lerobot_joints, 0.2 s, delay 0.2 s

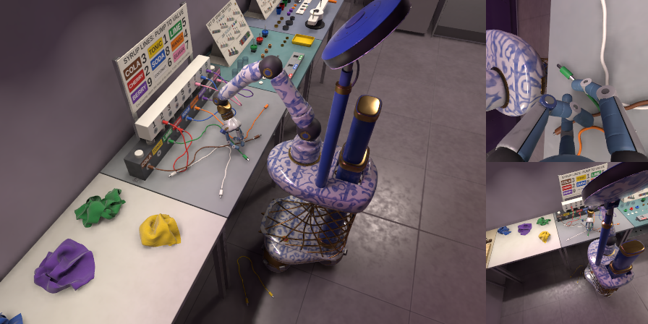R joints 1 29 4 109 15 73 22, 368 80 909, -51 26 -82, 72 -39 -58, 26, tips 0 29 102, 15 8 147, -15 9 147. Torso joints 497. Base. Camera -143 1226 2169, 27 -62 -74, -92 -39 -1
{"j1.pos": 1.2, "j2.pos": 29.3, "j3.pos": 3.8, "j4.pos": 109.5, "j5.pos": 15.3, "j6.pos": 73.2, "j7.pos": 22.3, "grip.pos": 18, "thumb_x.pos": 0.0, "thumb_y.pos": 28.6, "thumb_z.pos": 102.3, "index_x.pos": 15.0, "index_y.pos": 8.4, "index_z.pos": 146.8, "middle_x.pos": -14.6, "middle_y.pos": 8.7, "middle_z.pos": 146.6, "t1.pos": 497.2, "forward.pos": 0.0, "left.pos": 0.0, "turn_left.pos": 0.0}

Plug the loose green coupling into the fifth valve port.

{"j1.pos": 1.3, "j2.pos": 30.7, "j3.pos": 3.9, "j4.pos": 111.1, "j5.pos": 16.3, "j6.pos": 69.8, "j7.pos": 21.8, "grip.pos": 18, "thumb_x.pos": 0.0, "thumb_y.pos": 28.6, "thumb_z.pos": 102.0, "index_x.pos": 14.9, "index_y.pos": 8.4, "index_z.pos": 146.8, "middle_x.pos": -14.9, "middle_y.pos": 9.0, "middle_z.pos": 147.1, "t1.pos": 497.2, "forward.pos": 0.0, "left.pos": 0.0, "turn_left.pos": 0.0}
